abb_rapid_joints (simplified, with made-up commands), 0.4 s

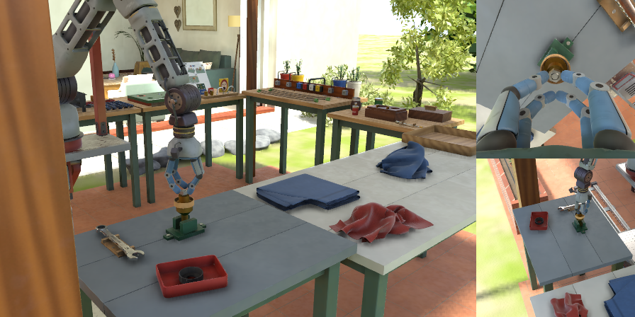R joints -22 38 113 0 29 163, 659 191 135, 0 0 -100, -77 -63 0, 17, tips 18 -17 147, 18 16 147, -18 6 144, -18 -7 144. Torso joints 556. Camera 1692 -491 590, -73 62 -29, 65 76 0
MoveAbsJ [-22.1,37.9,113.3,-0.3,28.8,163.0], v10, fine, tool0;
g_MoveTo 17.1;
Set_thumb [18.4,-17.0,147.1];
Set_index [18.4,16.0,146.8];
Set_middle [-18.4,6.5,144.1];
Set_ring [-18.4,-7.3,144.0];
Set_torso [555.8];

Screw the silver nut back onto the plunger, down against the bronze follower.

MoveAbsJ [-21.0,37.0,115.3,-0.3,27.6,115.9], v40, fine, tool0;
g_MoveTo 24.4;
Set_thumb [18.4,-22.1,146.9];
Set_index [18.4,21.9,146.8];
Set_middle [-18.4,12.1,143.9];
Set_ring [-18.4,-13.0,143.8];
